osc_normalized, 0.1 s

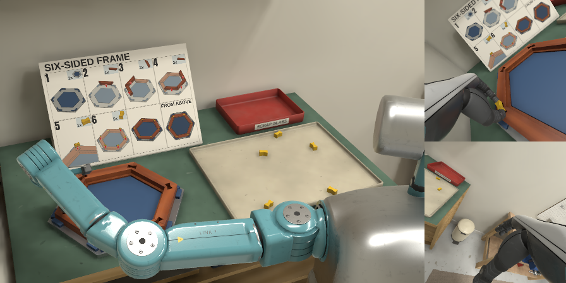R 371 -333 300, 0 0 -100, 100 0 0, 96, tips 15 -12 123, 21 106 124, 4 106 125. L 328 752 58, -1 -11 -99, -94 -35 5, 9, tips 15 -31 124, 15 -65 125, 6 -45 63. Base. Camera -648 448 891, 83 -4 -56, -3 -100 3

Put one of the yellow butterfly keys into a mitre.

[0.000, 0.000, 0.000, 0.000, 0.000, 0.000, -1.00, 0.000, 0.000, 0.000, 0.000, 0.000, 0.000, 0.000, 0.000, 0.000, -0.007, -0.001, -0.013, -0.002, 0.014, 0.014, 1.00, 0.000, 0.000, 0.000, 0.000, 0.000, 0.000, 0.000, 0.000, 0.000, 0.000, 0.000, 0.000]
